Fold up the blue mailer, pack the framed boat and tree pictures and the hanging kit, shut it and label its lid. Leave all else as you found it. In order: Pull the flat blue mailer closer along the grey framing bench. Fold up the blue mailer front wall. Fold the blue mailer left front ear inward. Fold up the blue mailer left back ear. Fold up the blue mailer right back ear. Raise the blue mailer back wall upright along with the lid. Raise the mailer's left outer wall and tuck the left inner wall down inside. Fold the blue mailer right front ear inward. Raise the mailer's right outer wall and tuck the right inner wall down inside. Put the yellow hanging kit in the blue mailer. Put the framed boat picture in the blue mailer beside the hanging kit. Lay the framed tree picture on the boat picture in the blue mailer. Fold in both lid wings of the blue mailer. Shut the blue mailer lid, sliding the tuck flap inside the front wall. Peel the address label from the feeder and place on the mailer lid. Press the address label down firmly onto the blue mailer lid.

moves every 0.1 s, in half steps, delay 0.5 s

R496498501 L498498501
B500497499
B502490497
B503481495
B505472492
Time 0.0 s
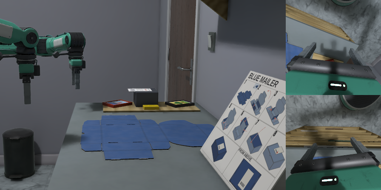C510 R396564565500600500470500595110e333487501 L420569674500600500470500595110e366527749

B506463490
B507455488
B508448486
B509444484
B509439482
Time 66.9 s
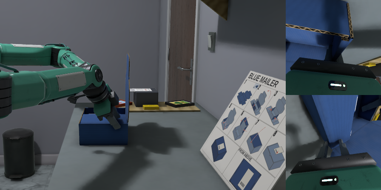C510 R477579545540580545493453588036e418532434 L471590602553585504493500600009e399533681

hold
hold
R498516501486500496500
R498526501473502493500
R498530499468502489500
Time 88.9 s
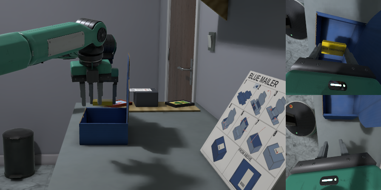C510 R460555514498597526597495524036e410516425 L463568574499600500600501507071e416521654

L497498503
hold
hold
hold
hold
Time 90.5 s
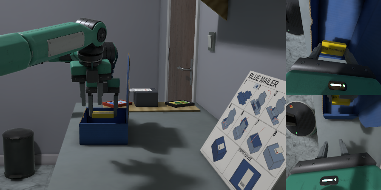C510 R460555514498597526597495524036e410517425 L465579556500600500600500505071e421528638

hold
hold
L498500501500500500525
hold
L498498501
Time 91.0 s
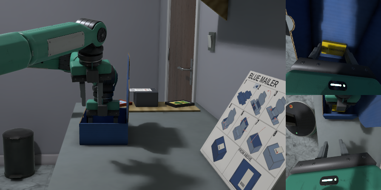C510 R460555514498597526597495524036e410516425 L465594556500600500600500505071e421534637

hold
L498472501
L498428501
L496396507
L496392514e497446510
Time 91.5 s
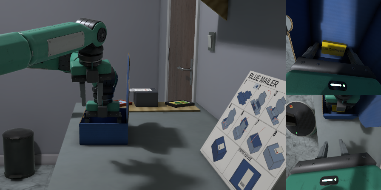C510 R460555514498597526597495524036e410516425 L465595556500600500600500505096e421534637

L495416536500492500500e493454525
L493458566500476500500e486480552
L491490587500466500500e479500571
L490498592500462500500e473500576
L490498591499462502500
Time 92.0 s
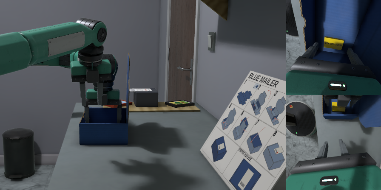C510 R460555514498597526597495524036e410516425 L465578556500600500600500505096e421524639

L491496589500464500500
L491496589500464500500
L490496591502462501500
L490496592502462501500e460500564
L490496591500464500500e459498559
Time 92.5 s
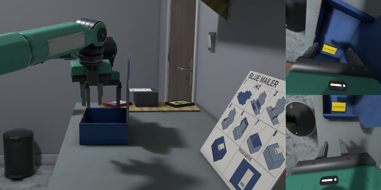C510 R460555514498597526597495524036e410516425 L463570576500600500595500531096e414521658

L490496591499464502500e458496555
L490496591499464502500
L491496589500464500500
L491496589502462501500
L494496583502462501500
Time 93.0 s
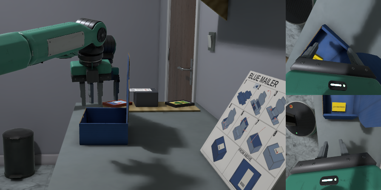C510 R460555514498597526597495524036e410516425 L461569601501600500578499563096e403522677

L500498577500464500500
L505500568500464500500
L508500562500462500500e481496516
L510500563500462500500
L510498563502464499500
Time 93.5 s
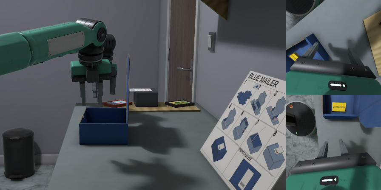C510 R460555514498597526597495524036e410516425 L459569626500600500551500586096e390522691

L509500560502464501500
L509498560500462500500
L510498563500462500500
L510498563501464498500
L509500560501464498500
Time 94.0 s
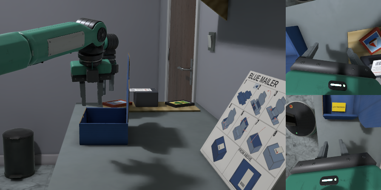C510 R460555514498597526597495524036e410516425 L461569646500600500514500599096e383522697

L509500560500464500500e490496506
L509500560502464501500
L511498561502462501500
L509500560500462500500
L509500560500464500500
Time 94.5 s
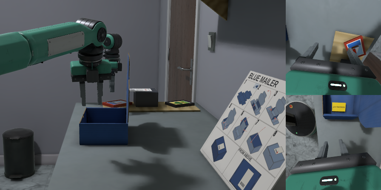C510 R460555514498597526597495524036e410516425 L464569662500600500481500598096e379523700

L509498560501464498500
L511498561501462498500
L506498547502472501500
L501498519502488501500
L499498502
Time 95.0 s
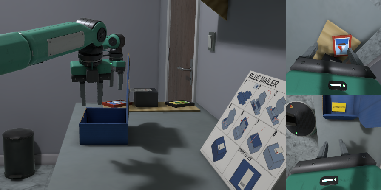C510 R460555514498597526597495524036e410516425 L467570679500600500448500585096e377523701

hold
hold
hold
L499496498
L497496495
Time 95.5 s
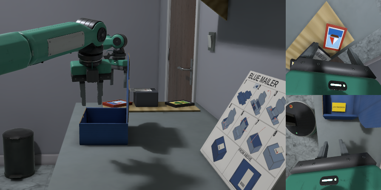C510 R460555515498597526597495524036e410516425 L469570691500600500429500570096e377523701

hold
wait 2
L496518501500504500507e498502499
L491536502500508500500e498506501
L493544502500506500500
L498546499
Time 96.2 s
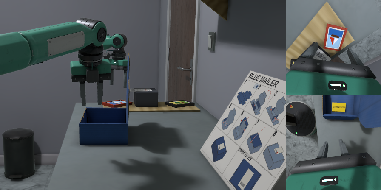C510 R460555515498597526597495524036e410516425 L469570690500600500429500571096e377523701

L498548499
L496548499
L496540499
L498532499
L498526499
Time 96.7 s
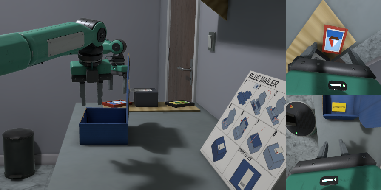C510 R460555515498597526597495524036e410517425 L468579691500600500432500573103e376526702

L498524499
L498514499
hold
hold
hold
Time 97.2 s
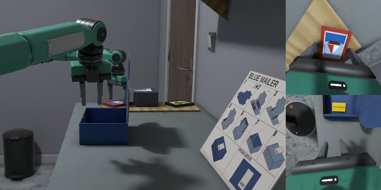C510 R460555515498597526597495524036e410517425 L468591691500600500432500573103e376531702

L497498497500500500496
hold
L497498497500500500496
hold
L498496499500500500496
hold
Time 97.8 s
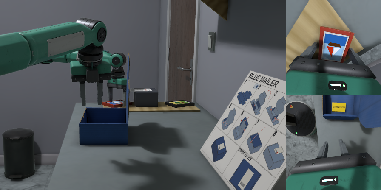C510 R460555515498597526597495524036e410517425 L468593691500600500432500573099e376531702

L498498499500500500496
hold
hold
hold
L498498499501500498496
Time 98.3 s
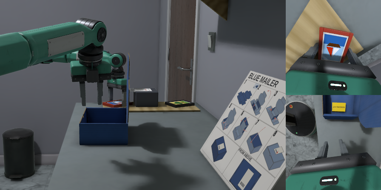C510 R460555515498597526597495524036e410517425 L468593691500600500432500573091e376531702

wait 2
L498478499500500500500
L495456497
L469442485e482476512
L447436473e463474523
L458424462e480476511
L484422450500502500500e507478496
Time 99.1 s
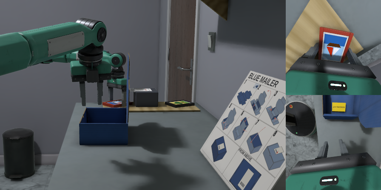C510 R460555515498597526597495524036e410517425 L468591691500600500432500573090e376531702

L497444425499508502500e525480486
L497476404499516502500e529492483
L494488397500518500500e534498480
L491490396498516499500e535494478
L491490396498516499500
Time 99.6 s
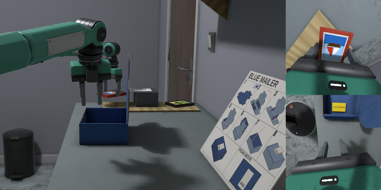C510 R459555515498597526597495524036e410516425 L460575685501600500432500573090e370524705

L493490397500518500500
L495490397500518500500
L495492397500518500500
L497492396500518500500
L500496399498520499500e554494452
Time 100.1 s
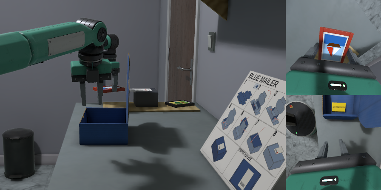C510 R460556515498597526597495524036e410517425 L459570658500600500443500582090e378522700

L503498397498522499500e556492447
L507500398500522500500
L507500398500524500500
L507500396498524499500
L509500399498524499500e553498427
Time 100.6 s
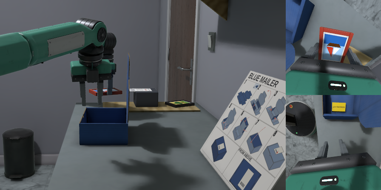C510 R460555514498597526597495524036e410516425 L459568629500600501458500591090e391521690

L508504401500524500500e549496424
L515518407501520498500
L520530418499516498500
L515522452498510499500
hold
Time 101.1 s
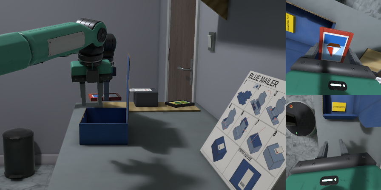C510 R460555514498597526597495524036e410516425 L461568601500600500480500598090e406521672

L497498503
hold
hold
hold
L499498504
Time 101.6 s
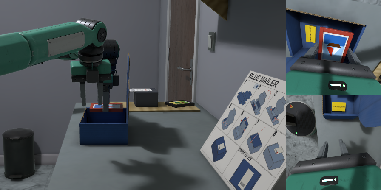C510 R460556514498597526597495524036e410516425 L466574581500600500495500600090e414523658

hold
hold
hold
L499534504
L499568504
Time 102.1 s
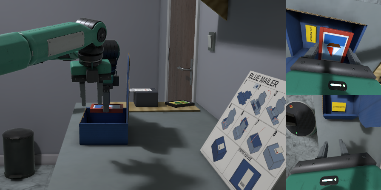C510 R460555514498597526597495524036e410516425 L465574581500600500495500600090e414523658

L499580504e501540498
L499574502e502536494
L498554501e501524496
L496530501e501518496
L498510501e501512496
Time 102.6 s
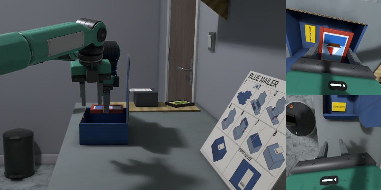C510 R460555514498597526597495524036e410516425 L466579581500600500495500600090e414528659

Le501502498
hold
hold
L498500501500502500512
hold
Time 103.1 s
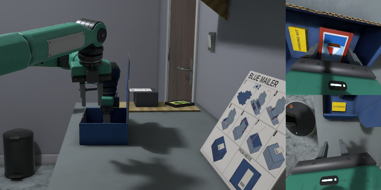C510 R460555514498597526597495524036e410516425 L466594582500600500495500600090e414533658

hold
hold
L498490501
L499450502
L498408501
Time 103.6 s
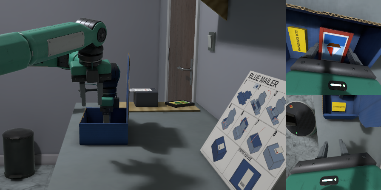C510 R460555514498597526597495524036e410516425 L466594582500600501495499600102e414533658

L490392508
L482400522501498498500
L483436557502494494500e475468547
L488474592502490492500e461480568
L491492609503488490500
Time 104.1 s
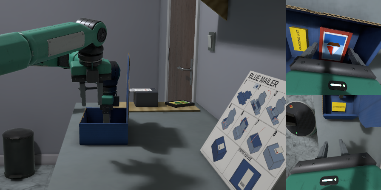C510 R460555514498597526597495524036e410516425 L466584582500600500496500600102e414528659

L491494611503486488500
L488494607503486490500
L490494607505486491500
L499494605505488489500e446494556
L510494602505488489500
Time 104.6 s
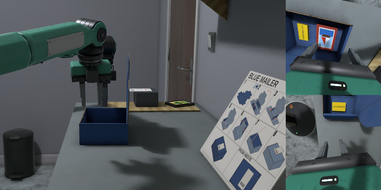C510 R460555514498597526597495524036e410516425 L463570596505600502490499599102e405520674

L530494597505488491500
L550494592503488490500
L559496588503488488500
L562496587505488489500
L566498584505488489500e508496494
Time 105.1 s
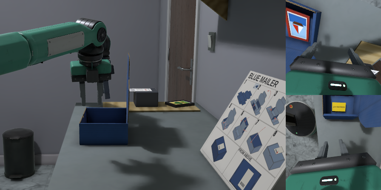C510 R460555514498597526597495524036e410516425 L462568629516599507476497597102e389520692

L574500578505488489500
L578500573505488489500
L578500571503486488500
L578500571504486486500
L580500571506488487500
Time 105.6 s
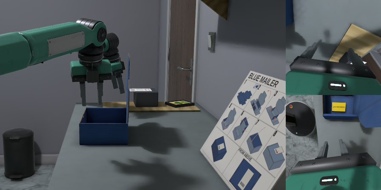C510 R460555514498597526597495524036e410516425 L477568652523597511466497594102e386521695

L578500571505488489500e545504454
L578500571503488488500e552502446
L580500571504488486500e555504434
L574500565506488487500
L545498539505492491500
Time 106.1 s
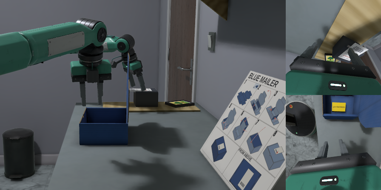C510 R460555514498597526597495524036e410516425 L498568673531593518454498589102e393523688

hold
L499496498
hold
hold
B507500500
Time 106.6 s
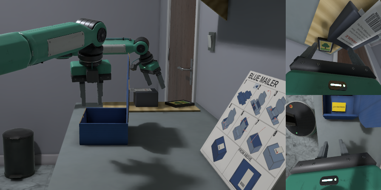C510 R460555514498597526597495524036e410516425 L519569692537590525444500583102e406523673

B519500500
B530500500
B538500499
B542500499
B540500500
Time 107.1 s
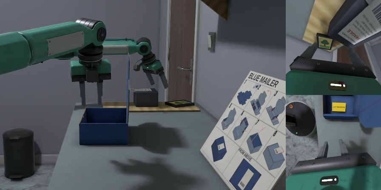C510 R460555514498597526597495524036e411516425 L521568693538589526444500583102e407524673

B532500500
B522500500
B510500500
hold
hold
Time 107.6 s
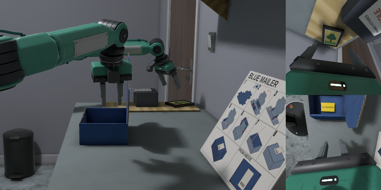C510 R479556516498597526597496524036e430516427 L540569694538589526444500583102e427524675

hold
hold
hold
hold
hold
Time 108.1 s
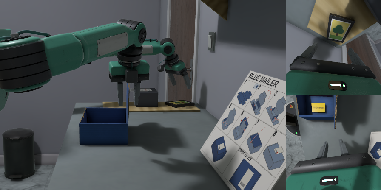C510 R486555517498597526597495524036e436516427 L547568695538589526444500583102e432523677

hold
hold
L495526511497506505503
L492556521494510509500
L493574517496506507500
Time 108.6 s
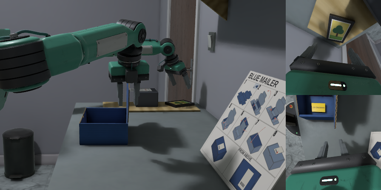C510 R487555517498597526597495524036e436516427 L547569695538589526444500583102e433523676

L495576505
L496558499
L496538499
L494528498
L494522498
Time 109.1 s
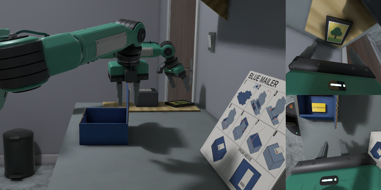C510 R487555517498597526597495524036e436516427 L547577698535591521448500585105e435529673

L494512498
hold
L496496499
hold
hold
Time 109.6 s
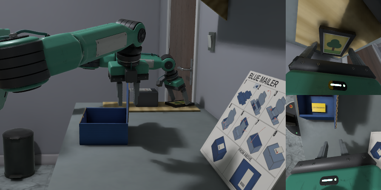C510 R486555517498597526597495524036e436516427 L547591698535591521448500585105e435535671

hold
hold
L495496497
L493496496
hold
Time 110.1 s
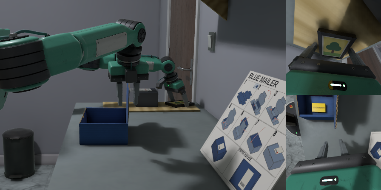C510 R487555517498597526597495524036e436516427 L547592698535591521448500585105e435535671

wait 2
L496496499500500500496
hold
L494496498500500500496
L494498498
L494498498500500500496
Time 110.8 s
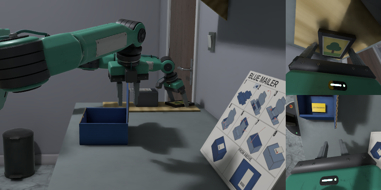C510 R486555517498597526597495524036e436516427 L546592698535591521448500585105e435535672

hold
L496498499500500500496
hold
L496498499501500498496
hold
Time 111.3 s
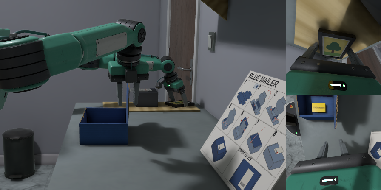C510 R486555517498597526597495524036e436516427 L546592698534591521448500585093e435535672

hold
hold
L496476499
L497452495
L493424481e500460506
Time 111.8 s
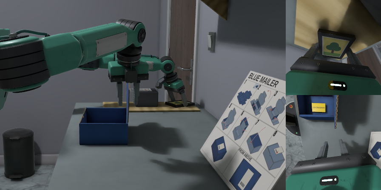C510 R486555517498597526597495524036e436516427 L546592698535591522448500585090e434535673

L486408461500502500500
L467418446500508500500
L450442433500514500500
L438460430498516501500
L433468424498518501500
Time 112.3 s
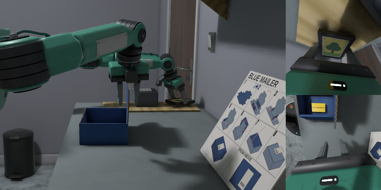C510 R487555517498597526597495524036e436516427 L546585697535591521448500585090e433530675

L427480423499518502500e456490542
L421490425500514500500
L417496430498510501500
L415498432498510501500
L417500430499512502500
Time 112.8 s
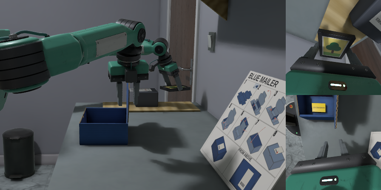C510 R486555517498597526597495524036e436517427 L535568680537591518457500590090e421523690

L417500430499510502500e474498520
L417500430500510500500e479498515
L422500434500510500500e485498510
L451500460
L483498485
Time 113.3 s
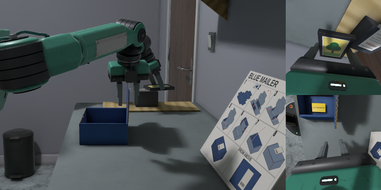C510 R486555517498597526597495524036e436517427 L513566661539591513468500595090e410523700

L499500498
hold
hold
hold
hold
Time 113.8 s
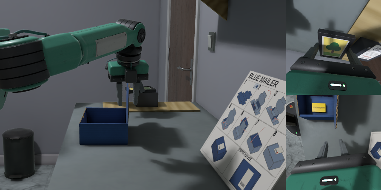C510 R486555517498597526597495524036e436516427 L495566646540591511475500597090e405522703

L500498500
hold
hold
hold
B496500500
B483500500
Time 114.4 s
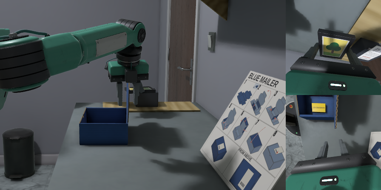C510 R486555517498597526597495524036e436516427 L496566646540591510475500597090e406522703

B468500500
B457500500
B452500500
B457500500
B469500500
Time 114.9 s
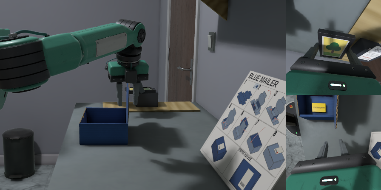C510 R485556517498597526597496524036e433516427 L494568646539592510475500597090e403522703

B485500500
hold
hold
hold
hold
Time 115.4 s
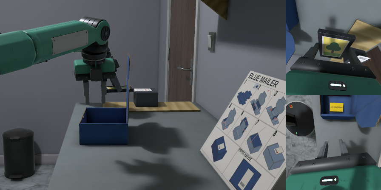C510 R460555514499597526597495524036e411516425 L469566643540591510475500597090e380522700

hold
hold
hold
L477500463500504500500
L454498426500508500500
